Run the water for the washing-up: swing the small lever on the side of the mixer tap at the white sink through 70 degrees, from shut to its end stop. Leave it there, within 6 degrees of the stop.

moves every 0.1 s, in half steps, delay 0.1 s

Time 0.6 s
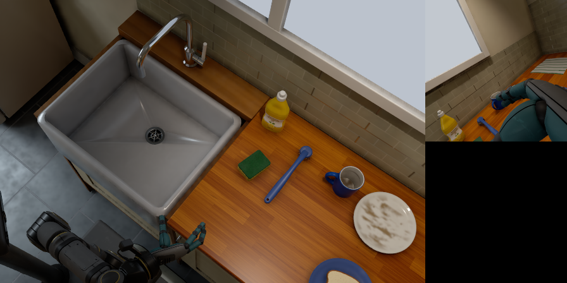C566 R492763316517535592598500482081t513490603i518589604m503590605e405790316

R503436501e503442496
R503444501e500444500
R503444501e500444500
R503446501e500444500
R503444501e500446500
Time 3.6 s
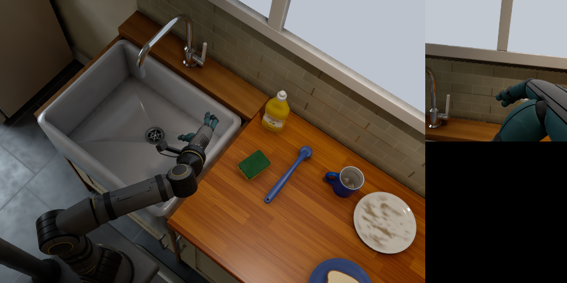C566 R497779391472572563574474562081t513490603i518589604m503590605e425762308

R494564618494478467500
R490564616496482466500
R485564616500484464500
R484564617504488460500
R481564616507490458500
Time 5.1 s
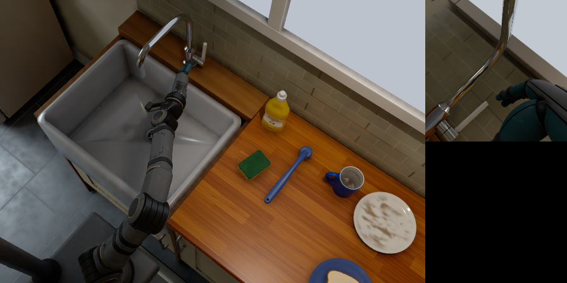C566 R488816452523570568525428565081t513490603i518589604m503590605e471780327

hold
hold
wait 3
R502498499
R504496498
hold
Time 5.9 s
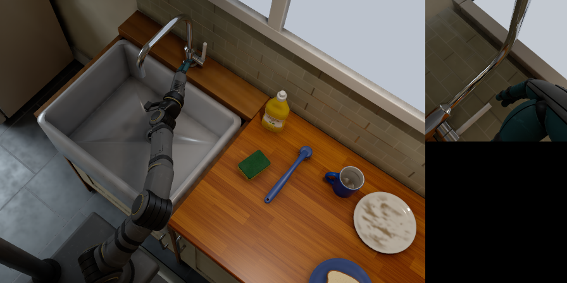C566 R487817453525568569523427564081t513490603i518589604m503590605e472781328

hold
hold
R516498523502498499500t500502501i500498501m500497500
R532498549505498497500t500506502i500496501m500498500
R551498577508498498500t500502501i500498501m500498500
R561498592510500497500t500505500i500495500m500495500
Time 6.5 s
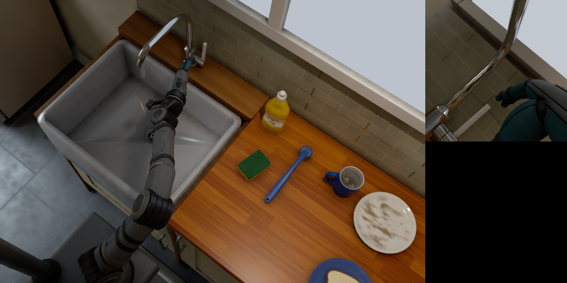C566 R490816457525567570522426563081t513493604i518586605m503588605e473786333

R559498598510500497500
R550500593510500497500t500505500i500495500m500495500
R537506580i500498500m500499500
R525514561t500511501i500493501m500496500
R515520542t500503500i500498500m500498500
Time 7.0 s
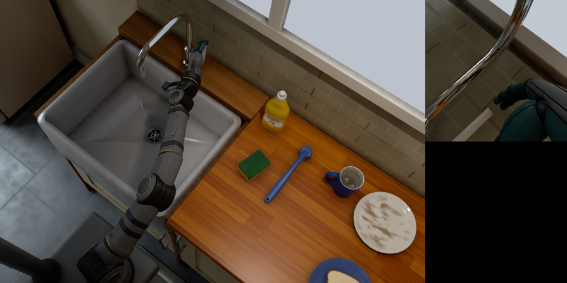C566 R501817476525563574521422559070t513499604i518580605m503582605e469803350

R508524525t500502500i500497500m500495500
R505526509t500508500i500495500
R499524498t501521499i500487500m500493500
R492514484t500501500i500499500m500499500
R484510472t500491500i500503500
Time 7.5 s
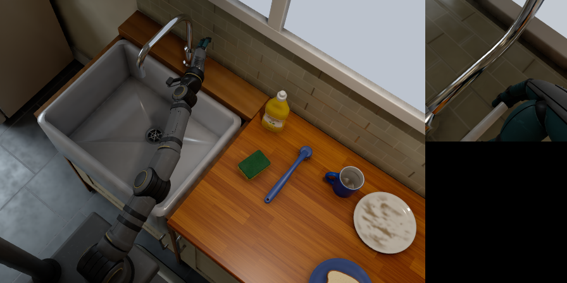C566 R502821480526562574521422559047t513515605i518573606m504575605e468809353

R475506457498498501500i499504500
R469508444496496502500
R462516436496494500500
R462526434496494502500i498499499m500498500e539462440
R465536437496494502500m500497500e538476447
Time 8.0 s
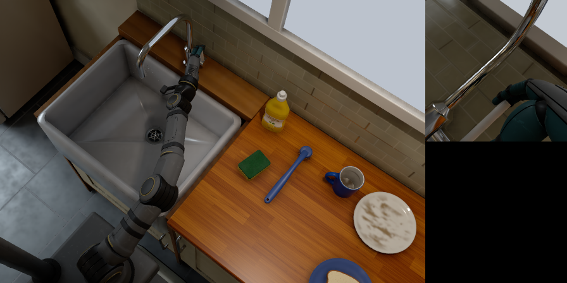C566 R495824471524564573519423561064t513503605i519578605m503579605e476799342

R471542443495494503500i497498499m500495500e532486454
R477544451i497499500
R482546460495496503500m501492500
R486544469i497498501m501493500
R490538476m501494500
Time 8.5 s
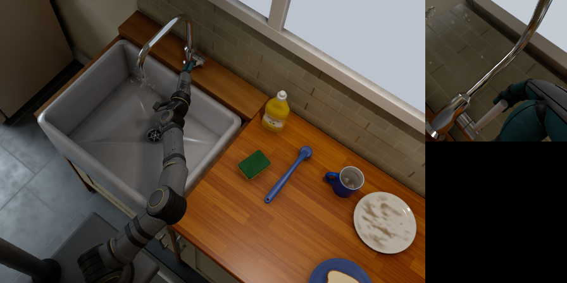C566 R489832462521566572518425563063t513502605i517579605m503577605e481798335

R492530484i499496501
R496522488496500502500
Ri500496500
Rm500498500
R499506498i500494500
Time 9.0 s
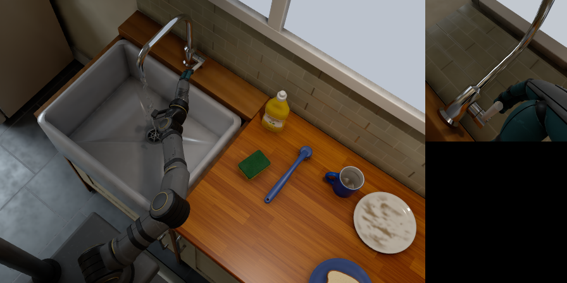C566 R488837459520567572518426564063t513502605i517579605m503575605e482798334

Ri500493501m501498500
Ri500492501
Ri500491501
hold
Ri500490501m501498500
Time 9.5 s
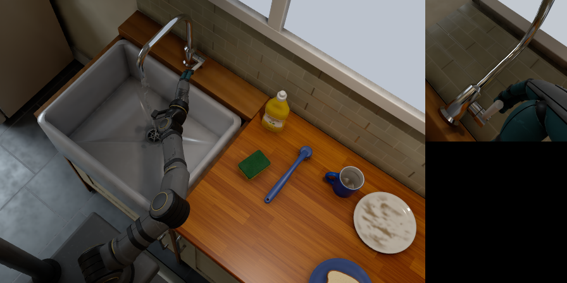C566 R488837459520567571518426564063t513502605i518580605m503576605e482798334

Rt500497499i499492501m501501500
R496494497i499492501m501502500
R496480493m501503500
R494466480t500496500i499494501m501505500
R491454462t500499500i500494501m500502500
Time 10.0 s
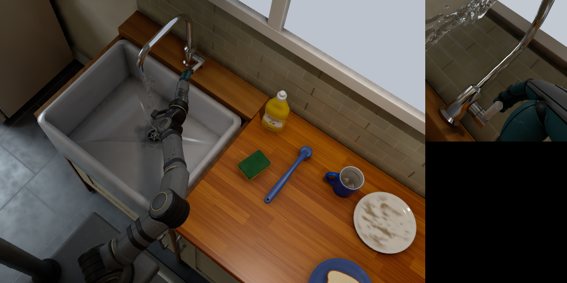C566 R488836458520567571518426565065t513500604i517577606m504578605e481796333

R485450440t500495500i500503501m499505500
R479452421498500501500t500500501i501506500m499501500e490434429
R473456404496500502500t500495500i500511499m500506500e484430416
R472462393t500499500i500506499m500502500
R471472396496500500500t500494499i500508498m500507500
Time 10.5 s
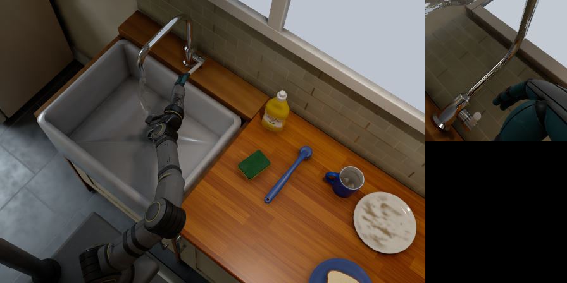C566 R484826444520568571519427565077t513494605i518583606m504584605e479783319

R475482407496500500500
R482490435
hold
hold
hold
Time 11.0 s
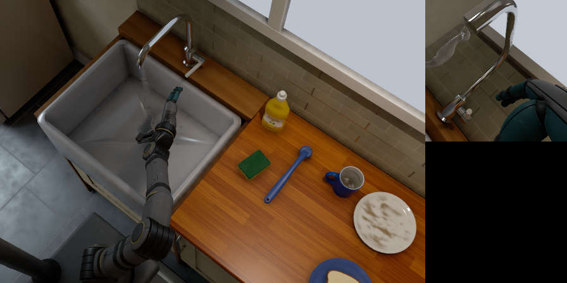C566 R480823429520569569519428567081t512490603i518589604m504590605e474775308

hold
hold
hold
hold
hold
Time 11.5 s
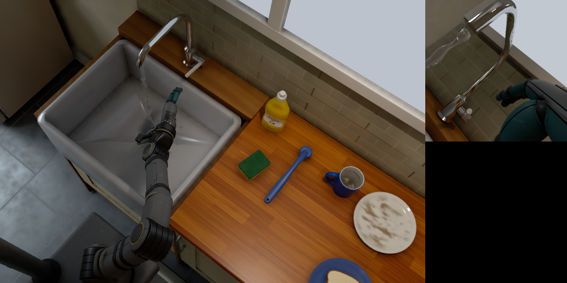C566 R480823429520570569519428567081t512490603i518589604m504590605e474775308

hold
hold
hold
hold
hold
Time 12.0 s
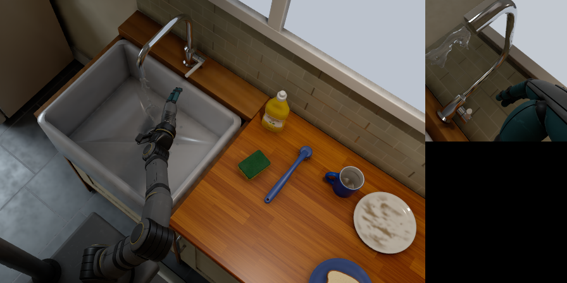C566 R480823429520570569519428567081t512490603i518589604m504590605e474775308

hold
hold
hold
hold
hold
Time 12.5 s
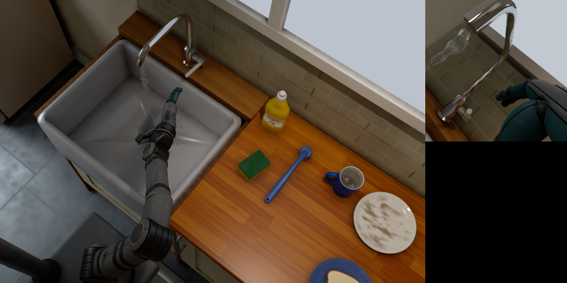C566 R480823429519570569519428567081t512490603i518589604m504590605e474775308

hold
hold
hold
hold
hold
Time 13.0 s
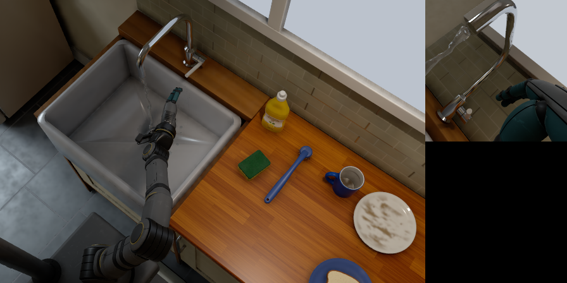C566 R480823429520570569519428567081t512490603i518589604m504590605e474775308

done
